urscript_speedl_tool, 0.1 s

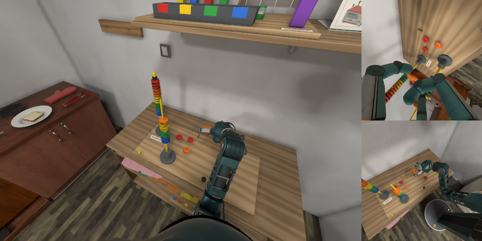R 143 516 429, -29 75 60, -64 31 -70, 48, tips 0 -30 141, -19 -11 99, -39 23 153. Base. Head 23 45. Camera 831, 0 70 71, 100 0 0

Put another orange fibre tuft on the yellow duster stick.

speedl(in_tool([-0.230, -0.005, -0.069, -0.33, -0.22, -0.41]), a=5)
rq_move(198)
set_thumb([0.000, 0.000, 0.000])
set_index([0.000, 0.000, 0.000])
set_middle([0.000, 0.000, 0.000])
set_base([0.000, 0.000, 0.00])
set_head([0.00, 0.00])
